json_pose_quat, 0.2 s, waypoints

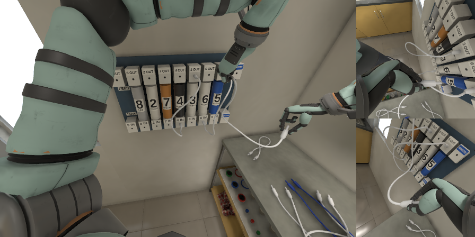R 553 -102 1231, -15 7 -99, 43 90 0, 4, tips 11 25 105, 14 46 105, 6 38 52. L 495 115 1404, 79 0 -61, 55 -43 71, 1, tips 12 -30 104, 18 -46 106, 3 -43 105. Base. Head 32 34. Camera 84 46 1511, 69 44 -58, 53 -85 -2
{"right": {"position": [0.553, -0.102, 1.231], "rotation": [0.079, -0.217, -0.973, -0.017], "gripper": 0.004, "thumb": [0.011, 0.025, 0.105], "index": [0.014, 0.046, 0.105], "middle": [0.006, 0.038, 0.052]}, "left": {"position": [0.495, 0.115, 1.404], "rotation": [0.233, 0.760, 0.479, 0.372], "gripper": 0.001, "thumb": [0.012, -0.030, 0.104], "index": [0.018, -0.046, 0.106], "middle": [0.003, -0.043, 0.105]}, "base": [0.000, 0.000, 0.000], "head": [0.558, 0.593]}

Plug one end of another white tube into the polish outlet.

{"right": {"rotation": [0.079, -0.217, -0.973, -0.018], "gripper": 0.000, "thumb": [0.016, 0.053, 0.093], "index": [0.019, 0.022, 0.092]}, "left": {"gripper": 0.000, "thumb": [0.014, -0.038, 0.102], "index": [0.018, -0.040, 0.103], "middle": [0.004, -0.041, 0.104]}}
